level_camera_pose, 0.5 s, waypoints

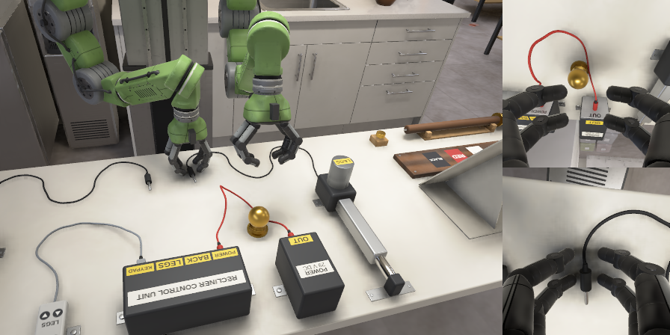R -124 614 772, 0 100 0, 92 0 39, 26, tips 19 -21 146, 18 21 147, -18 21 147, -18 -21 147. L 63 480 624, 6 95 -31, 96 4 29, 40, tips 18 28 131, 18 -28 131, -18 -28 131, -18 28 131. Base. Camera 630, 4 62 78, 100 -7 0
R469654443500600500592500539026t500500500i500500500m500500500r500500500 L516620406506595469596504529040t500500500i500500500m500500500r500500500 B500500500

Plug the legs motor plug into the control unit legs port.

R469654443500600500592500539016t500505500i500495500m500495500r500505500
